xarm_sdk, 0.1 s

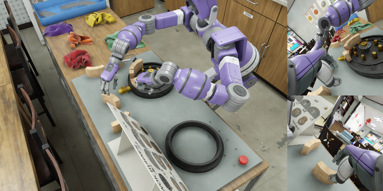R 681 175 114, 12 11 -99, 73 66 17, 40, tips 15 19 124, 24 74 125, 6 74 125, -10 41 66. L 516 253 146, 9 -9 -99, -65 75 -13, 35, tips 15 -22 125, 24 -71 125, 7 -72 125, -10 -40 66. Base. Camera 679 1052 967, -13 -68 -73, -97 23 -4
right.set_servo_cartesian([680.6, 174.8, 113.8, 170.4, -0.1, 132.2])
right.set_gripper_position(353)
right.move_thumb(14.6, 19.4, 124.2)
right.move_index(23.9, 74.3, 125.2)
right.move_middle(5.9, 74.3, 124.9)
right.move_ring(-10.0, 40.6, 65.6)
left.set_servo_cartesian([516.4, 252.6, 146.1, -172.8, 0.4, -139.3])
left.set_gripper_position(308)
left.move_thumb(15.2, -21.8, 124.6)
left.move_index(24.0, -71.5, 125.0)
left.move_middle(6.8, -71.7, 125.4)
left.move_ring(-9.9, -39.9, 65.6)
base.move(0.0, 0.0, 0.0)

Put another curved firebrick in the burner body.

right.set_servo_cartesian([683.1, 177.4, 108.7, 170.2, 0.1, 132.5])
right.set_gripper_position(356)
right.move_thumb(14.7, 19.2, 124.2)
right.move_index(24.2, 74.1, 125.2)
right.move_ring(-9.9, 40.5, 64.8)
left.set_servo_cartesian([516.4, 252.2, 146.7, -172.8, 0.5, -139.3])
left.set_gripper_position(307)
left.move_thumb(15.2, -21.5, 124.5)
left.move_index(24.0, -71.9, 125.0)
left.move_middle(6.8, -71.8, 125.4)
left.move_ring(-9.9, -39.8, 65.6)
base.move(-0.1, 0.2, 0.0)
